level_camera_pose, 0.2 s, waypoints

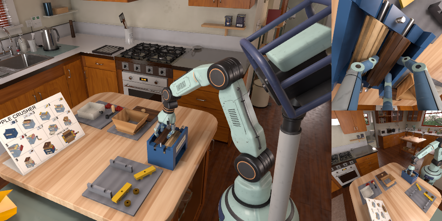R -20 790 1124, -18 98 7, -89 -19 41, 47, tips 0 -29 152, 26 20 150, -27 20 150. Base. Camera 1845, -1 50 87, 100 1 0
R495698531482598507411481541047t500500500i500500500m500500500 B500500500

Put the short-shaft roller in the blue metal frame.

R495697531482598507411481541079t500490496i517509500m483509500
